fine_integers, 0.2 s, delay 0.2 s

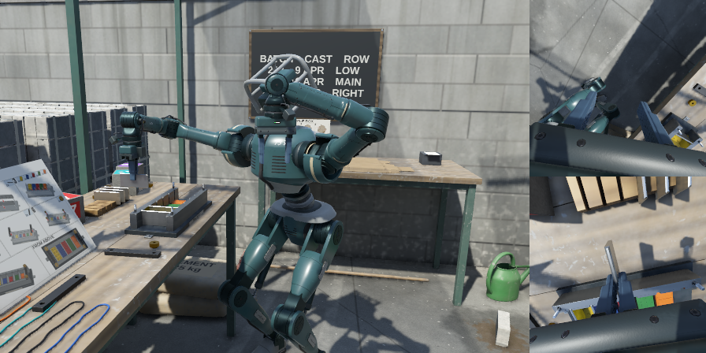R 495 -334 148, 0 -1 -100, -85 -53 1, 5. L 402 267 277, -1 0 -100, 79 -62 0, 64. Base. Camera 1289 1005 475, -74 -64 -21, -66 75 2
49518,-33396,14764,27418,-15193,-14,550,40155,26694,27747,28258,13701,-105,6378,0,0,0

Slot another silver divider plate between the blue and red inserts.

46363,-24129,16386,27415,-15190,-26,50,40160,26696,27731,28250,13698,-98,6378,2,9,2
